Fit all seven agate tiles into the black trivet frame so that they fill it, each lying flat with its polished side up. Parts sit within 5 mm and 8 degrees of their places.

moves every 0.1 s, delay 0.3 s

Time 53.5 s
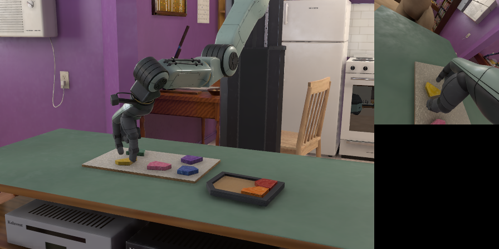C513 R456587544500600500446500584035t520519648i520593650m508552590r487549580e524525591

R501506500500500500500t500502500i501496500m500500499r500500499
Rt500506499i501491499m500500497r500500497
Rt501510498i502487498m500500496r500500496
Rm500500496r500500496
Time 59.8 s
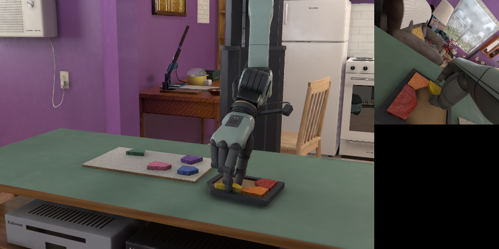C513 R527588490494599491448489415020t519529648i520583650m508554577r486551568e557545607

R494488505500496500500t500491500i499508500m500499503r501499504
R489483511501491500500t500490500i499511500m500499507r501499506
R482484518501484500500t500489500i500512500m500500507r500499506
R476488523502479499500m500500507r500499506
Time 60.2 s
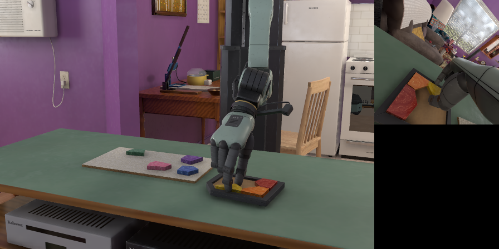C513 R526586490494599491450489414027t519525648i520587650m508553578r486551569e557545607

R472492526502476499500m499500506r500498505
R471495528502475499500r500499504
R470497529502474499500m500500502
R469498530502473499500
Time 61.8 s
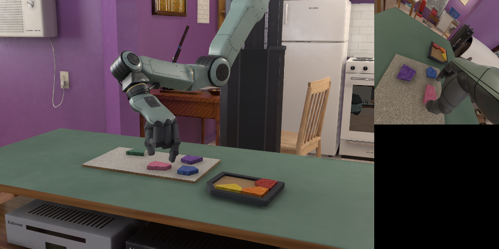C513 R481583535500600499571499429043t519513648i520598650m508553589r486549580e519535611

hold
hold
hold
R500506500
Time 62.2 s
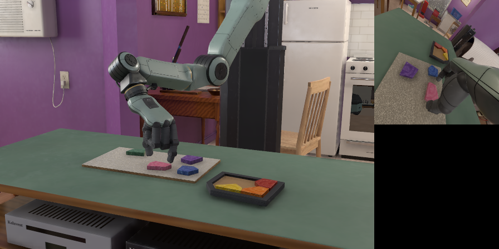C513 R480584535500600500571500429043t519513648i520598650m508553589r486549580e518534611

R500513500
R500515500
R500512500
R500508500500500501500
R500504500
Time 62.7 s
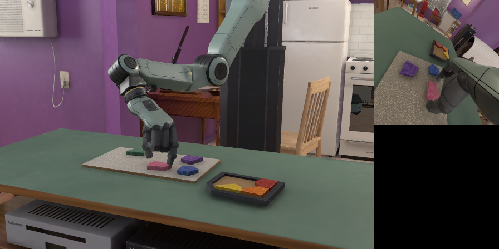C513 R480588535501600500571500429043t519513648i520598650m508553589r486549580e519534611

hold
hold
hold
Rt500504500i499496500
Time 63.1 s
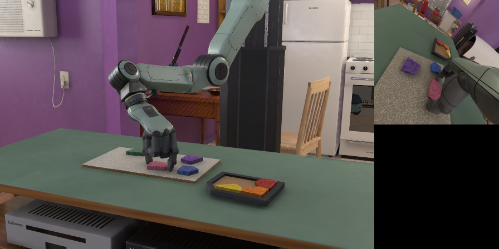C513 R480590535500600500571500429043t519513648i520598650m508553589r486549580e519534611

Rt500506500i499495500
hold
Rt500505500i500495500
Rt500504500i501495500
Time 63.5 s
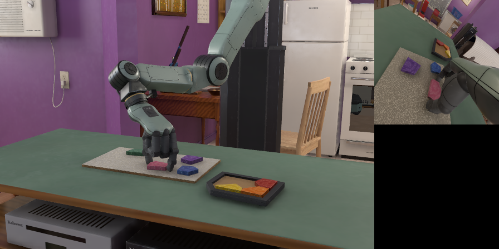C513 R480590535500600499571500429041t519515648i519597650m508553589r486549580e519534611

Ri501495500
Rt500504500
Ri500495500
Rt500499500
Rt500502500i500498500
Rt500506500i501494500m500500498r500500498
Rt501511499i502490499m500500496r500500496
R500501501i502489499
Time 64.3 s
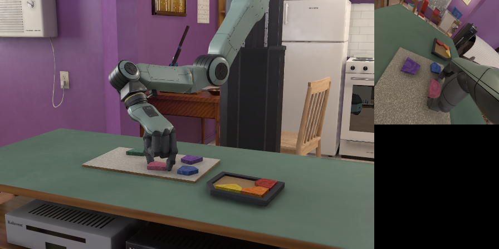C513 R480590535500600500571500429035t519519649i519594650m508553589r486549579e519534611

R501497501t501511499i502488499m500500496r500500497
R504491498501499500500m500500496r500500497
R508483493500498500500i501489499m500500496r500500497
R517481485500496501500m500500496r500501497
R529484475501493501500m500500496r500501497
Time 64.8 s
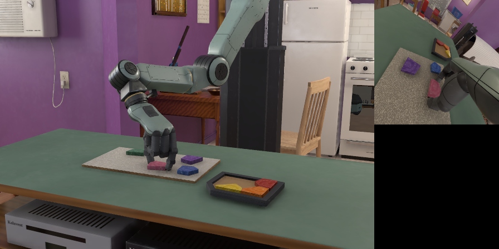C513 R481588535500600500571500430033t520521649i520593650m508553583r486549575e519534610

R537489468502491501500
R541493464502491502500m500501497r500501497
R543498463501491502500
R543500463501491502500
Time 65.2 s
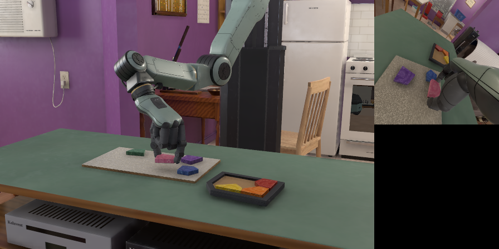C513 R490582527499600501576502435033t520521649i520593650m508553579r486550571e523533604

R541502465501491501500m500500499r500501498
R538504468500492501500
R531506474500493501500
R523507480500495501500
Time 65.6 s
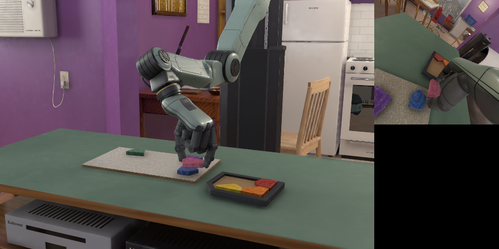C513 R511581509495600504585506448034t520521649i520593650m508554576r486551568e529527592

R516505486499497501500
R509504492
R505502496
R502501498
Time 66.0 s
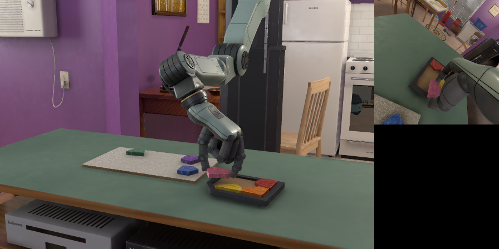C513 R521584500493600504589508455034t520521649i520593650m508554576r486552567e533523584

hold
R500500500
hold
hold
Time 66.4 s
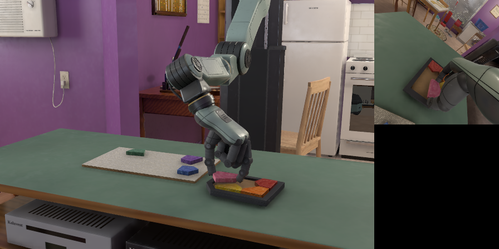C513 R523585499493600503589508455034t520521649i520593650m508554576r486552567e534522584

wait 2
R500500500499500499500
R500500500498500498500
R499502500
R499504500
R500504499
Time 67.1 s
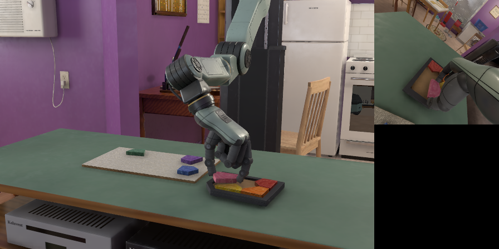C513 R523585499494600502589506455034t520521649i520593650m508554576r486552567e533523584

R500504499
R500503499
R500502500500501500500
R500500500
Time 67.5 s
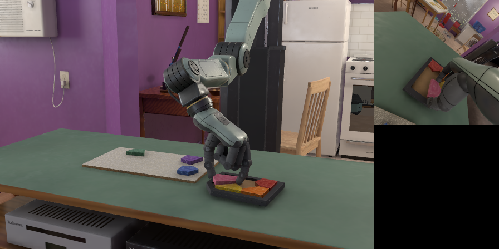C513 R523587498494600501589506455034t520521649i520593650m508554576r486552567e533522584

hold
hold
hold
R500500500t501506499i500495499
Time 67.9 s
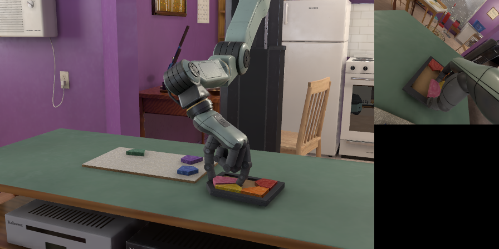C513 R523588498494600501589506454034t520521649i520593650m508554576r486552567e533522584

Rt501500500i500499500
Rt500499500i500501500
R500499500
R500495500t499499500i500501500
R500490501i500501500
R497485507500501500500t500495500i500504500m500499503r500499503
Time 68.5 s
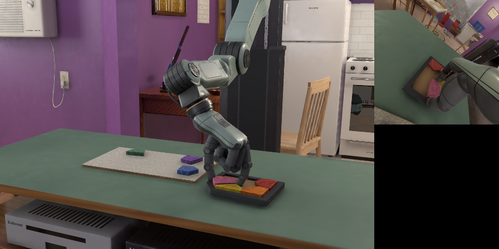C513 R523588498494600501589506454036t520519649i520594650m508554576r486552567e533522584

R494481515500502499500m500499508r500497507
R488484530500503498500m500498509r500497508
R482490543499504497500t500499500m500500507r500499507
R481497546499504496500m500500506r500500505
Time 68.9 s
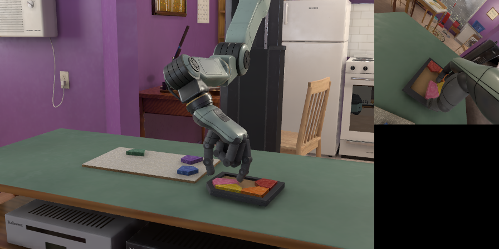C513 R522582500494600501588505454040t520516649i520597650m508553578r486551569e533526587

R483501540500503497500r500500504
R488503528501502498500
R493502517
R497501508
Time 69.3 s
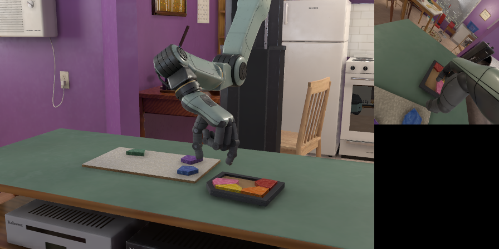C513 R514579519499600499586500448042t520514649i520598650m508552588r486548579e532536602

hold
R500500500
hold
R500501500
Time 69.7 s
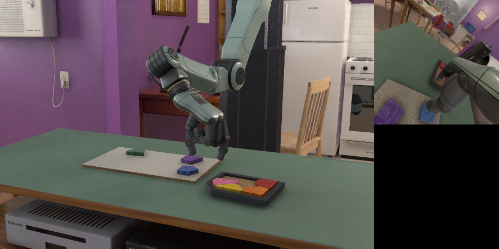C513 R512579524500600499585500448042t520514649i520598650m508552589r486548580e532538605

R500501500
Re500494500
Re500489501
Re501487502
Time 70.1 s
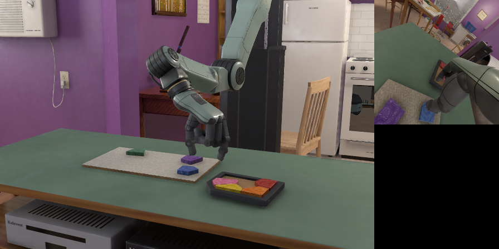C513 R512579524500600500585500448042t520514649i520598650m508552589r486548580e532538605

R500501500e501486502
Re501484502
Re501482502
Re501482502
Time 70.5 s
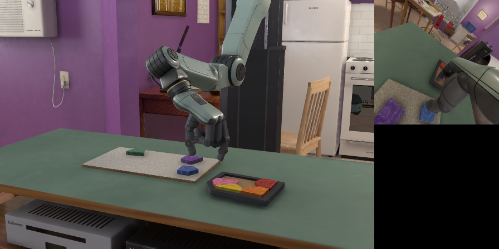C513 R512579524500600500585500448042t520514649i520598650m508552589r486548580e532532605

Re501483501
Re500485501
R500499500e500487501
Re500490500
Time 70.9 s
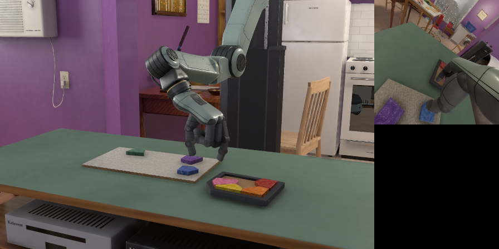C513 R512580524500600500585500448042t520514649i520598650m508552589r486548580e532524605

hold
hold
hold
hold
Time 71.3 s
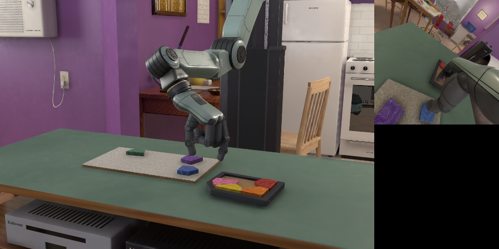C513 R512579524500600500585500448042t520514649i520598650m508552589r486548580e532520605

R498499507
R495499515
R491499524500502499500
R487499531500503499500
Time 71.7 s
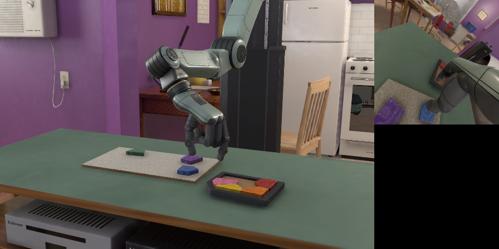C513 R511579525500600500585500448042t520514649i520598650m508552589r486548580e533520606

R485500538500503500500
R485501539501504500500
R488504532501504500500
R491507523
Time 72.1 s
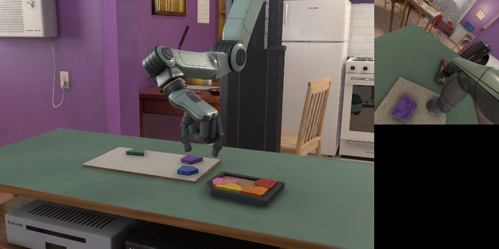C513 R507579535500600499584499445042t520514649i520598650m508552589r486548580e534525616

R494508513501501500500
R497506506
R499503503
hold
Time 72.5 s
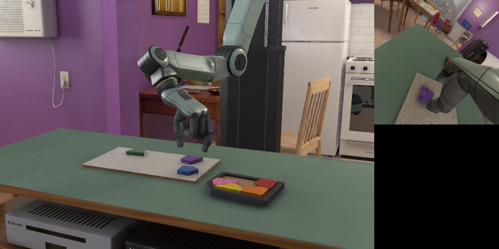C513 R502581549500600500581499441042t520514649i520598650m508552589r486548580e535528623

R500500500
hold
hold
R500507500t500503500i500497500
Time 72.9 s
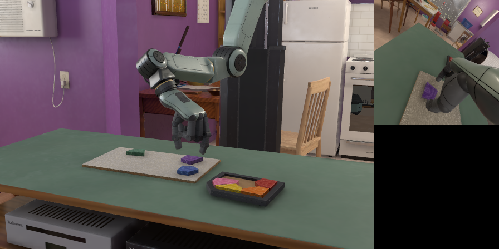C513 R502582549500600500581500441042t520514649i520598650m508552589r486548580e535528623

R500514499t500502500i500498500
R500515500t500506500i500495500m500500499r500500499
R500513500t500502500i500498500m500500501r500500501
R500509500t500502500i500498500m500500501r501500500
